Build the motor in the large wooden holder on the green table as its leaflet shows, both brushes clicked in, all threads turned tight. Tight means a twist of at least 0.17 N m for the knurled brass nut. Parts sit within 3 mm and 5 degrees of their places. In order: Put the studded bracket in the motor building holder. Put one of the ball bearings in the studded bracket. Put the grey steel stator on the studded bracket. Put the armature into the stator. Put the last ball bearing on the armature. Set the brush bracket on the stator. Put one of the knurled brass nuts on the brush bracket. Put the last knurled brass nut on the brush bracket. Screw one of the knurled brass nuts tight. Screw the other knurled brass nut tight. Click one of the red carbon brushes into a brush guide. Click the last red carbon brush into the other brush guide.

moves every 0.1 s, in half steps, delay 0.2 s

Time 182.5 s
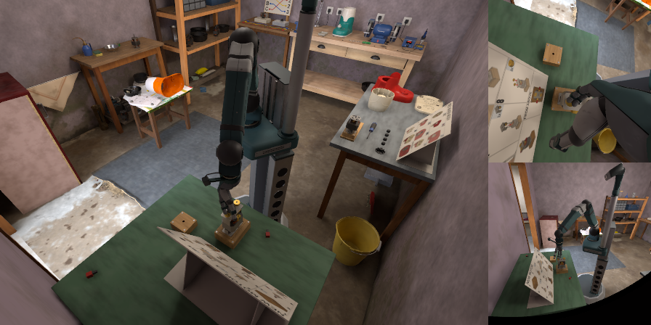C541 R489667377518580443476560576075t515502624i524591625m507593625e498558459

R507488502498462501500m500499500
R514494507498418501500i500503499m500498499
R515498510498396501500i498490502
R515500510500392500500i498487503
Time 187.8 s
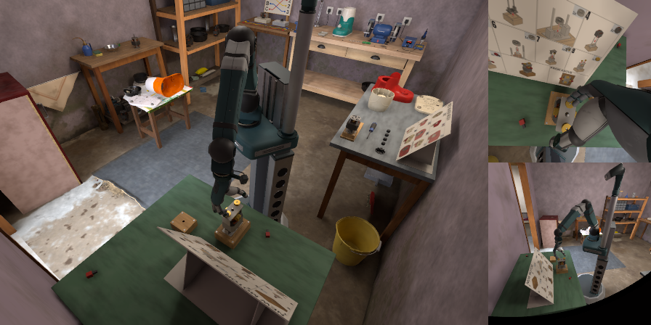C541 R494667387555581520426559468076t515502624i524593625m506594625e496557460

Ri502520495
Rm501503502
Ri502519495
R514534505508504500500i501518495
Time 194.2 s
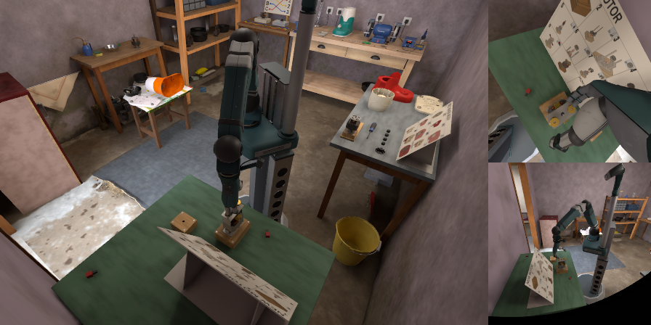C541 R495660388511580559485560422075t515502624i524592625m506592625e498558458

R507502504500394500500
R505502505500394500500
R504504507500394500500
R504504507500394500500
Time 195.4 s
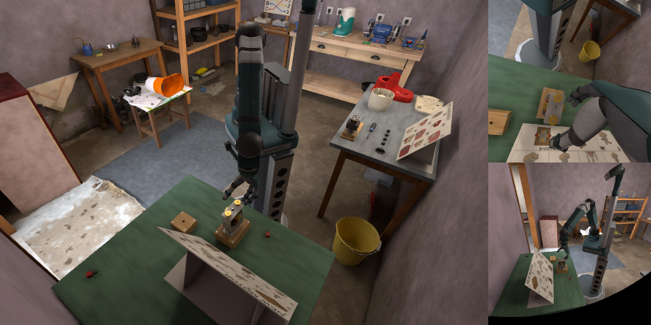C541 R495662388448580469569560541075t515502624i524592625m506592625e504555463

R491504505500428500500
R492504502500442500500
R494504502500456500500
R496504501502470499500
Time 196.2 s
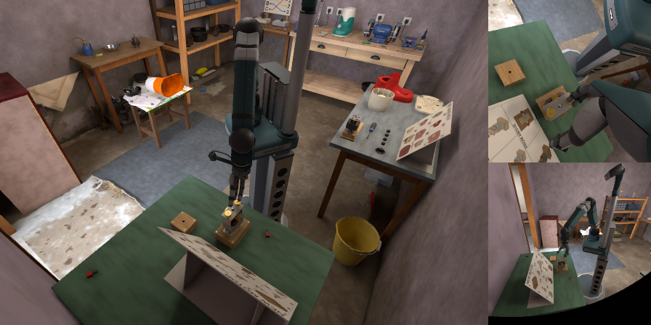C541 R493663388485580442519560578075t515502624i524592625m506592625e502553468

hold
R502518501
R505534505500506500500
R498528507500546500500
R488512508498590501500
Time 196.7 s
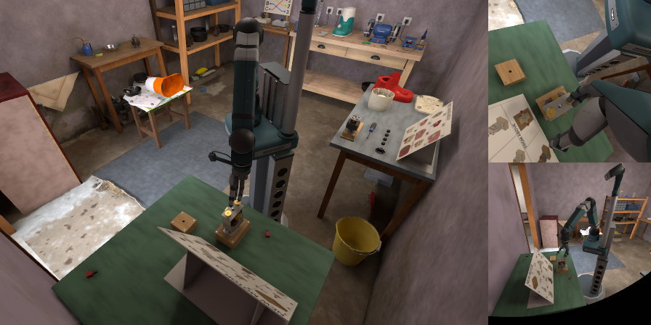C541 R493665388486580442519560578075t515502624i524592625m506592625e502553467

R484510511498612501500m500502500
R483510513498618501500i501507499
R486508516500622500500i501508499m500504501
R491508519500622500500i501510499
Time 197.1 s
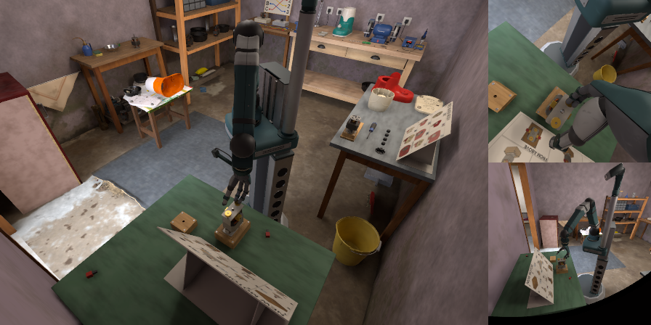C541 R490667392454580461561560552071t515502624i523586626m506589625e502555464

R495508520498622501500i501510499m500505501
R500508523498622501500i501511499m500506501
R504508522500622500500i501512499
R510510520500620500500i501513499m500507501
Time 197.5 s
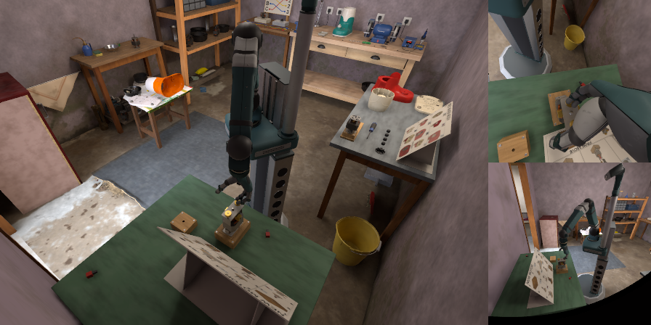C541 R488667398441580510579560486071t515502624i524587625m506589625e501555463

R513510517500620500500i501514499
R516510514502620499500i501515498m500507501
R519510509502620499500i501516498m500507501
R522510504502620499500i501516497m500507500
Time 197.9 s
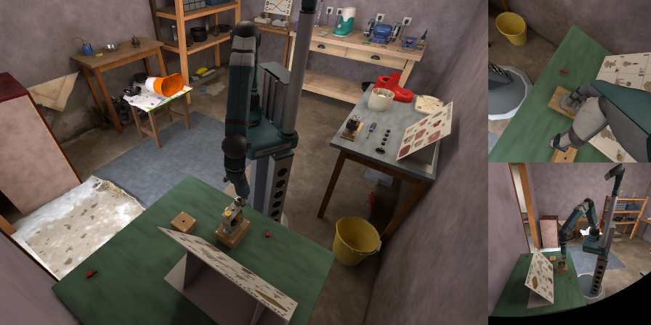C541 R492667403469580551541560431072t515502624i523587626m506590625e500554465

R523510500502618499500i501517497m501508500
R521510494502618499500i502517497m501508500
R520510488502618499500i502518497
R517510485504616499500
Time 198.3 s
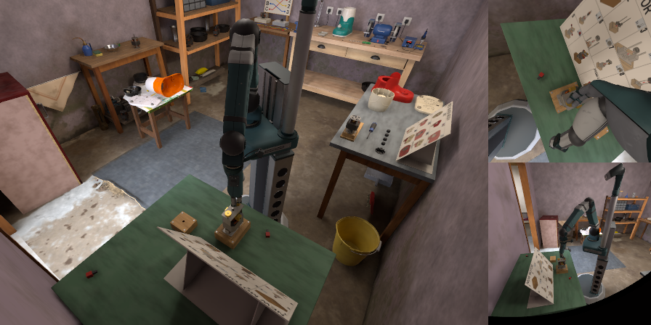C541 R497667404513581558483559421073t515502624i523588626m506591625e500553467

R514512482504614499500i502518496
R511512480502614499500i502519496
R506512478502614499500
R502512477502614499500m501507501
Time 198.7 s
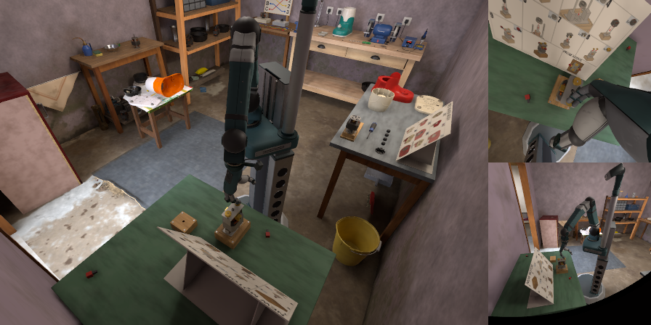C541 R503667400555580524427560467074t515502624i523589625m506592625e500552469

R496512478502612499500i503519496
R492512479502614499500
R489514482502614499500
R486514485500614500500i503519496
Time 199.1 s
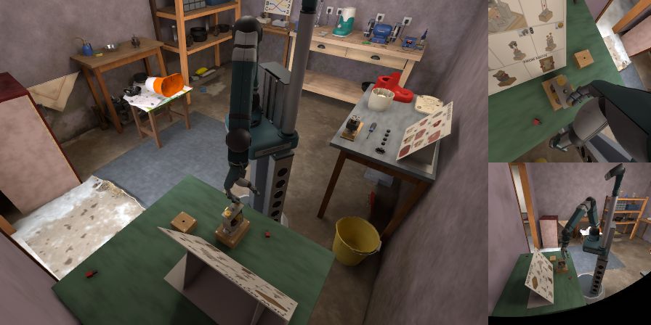C541 R503667394557580482424560523074t515502624i523591625m506592625e501552469

R482514488500614500500m501506500
R481512493500608500500
R487500497500568500500
R494488502500520500500m500505500
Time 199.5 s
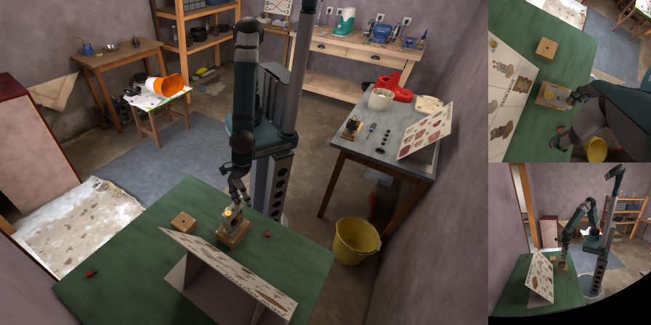C541 R499667389526580446465560572075t515502624i524592625m507593626e502553468

R505488505500460500500i501516496
R515494508498414501500i500507498m499496500
R517498510498392501500i498488503m499494500
R516500514500388500500i498484504
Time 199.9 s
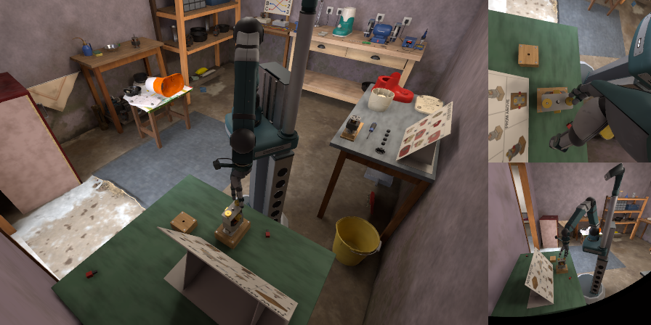C541 R498665389517580443478560577086t515502624i526608622m507598626e502552469

R511500518500386500500i498486503
R509500518500386500500
R506500521500388500500i500497500
R502500522500388500500
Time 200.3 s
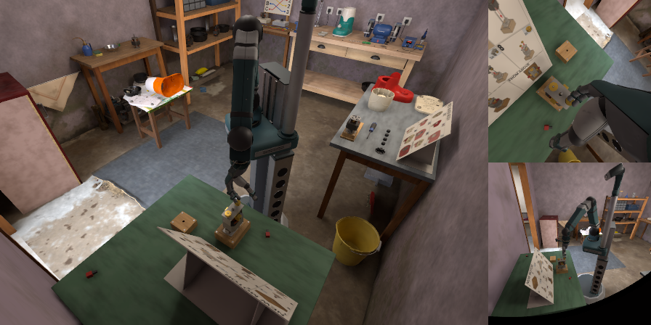C541 R503665393553580472430560538076t515502624i524595625m506592626e501552470

R496500522500388500500
R491500519500386500500
R488500518500386500500
R486500516500386500500
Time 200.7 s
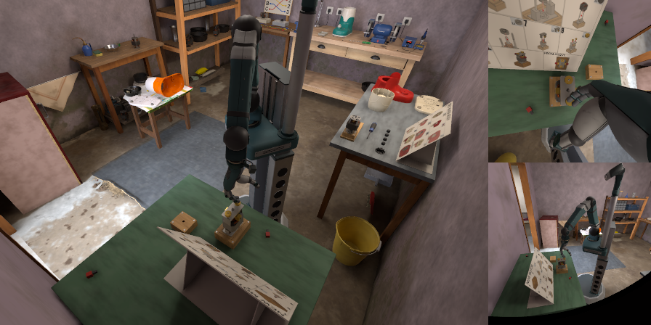C541 R503665400555580525427560467075t515502624i524592625m506592626e500552470

R483500513500386500500
R479500508500384500500
R478500504500384500500
R479500499500384500500
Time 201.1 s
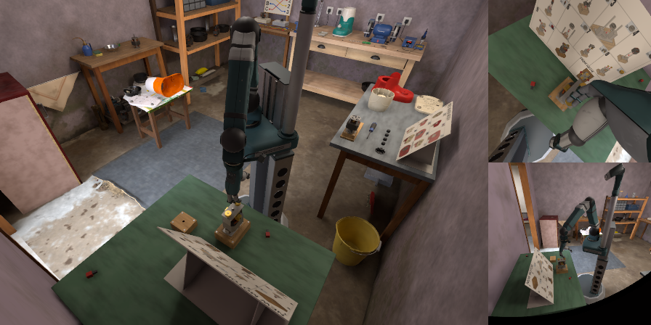C541 R498665404519580557475560424075t515502624i524592625m506592626e500553468

R479500493500382500500
R481500491500382500500
R482500488500382500500
R485500483500380500500
